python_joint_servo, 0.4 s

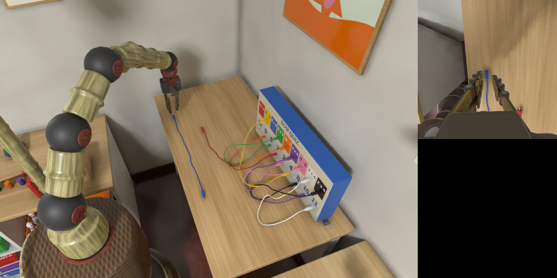R joints -41 38 19 67 7 54 -43, 566 498 71, -3 10 -99, 98 -17 -5, 24. Torso joints 73. Camera 242 -584 989, 29 62 -72, 88 -48 -6
arm.servo_j([-0.711, 0.662, 0.329, 1.172, 0.120, 0.935, -0.756])
arm.gripper.move(0.024)
torso.move(0.073)

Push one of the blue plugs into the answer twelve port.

arm.servo_j([-0.702, 0.651, 0.365, 1.212, 0.127, 0.871, -0.776])
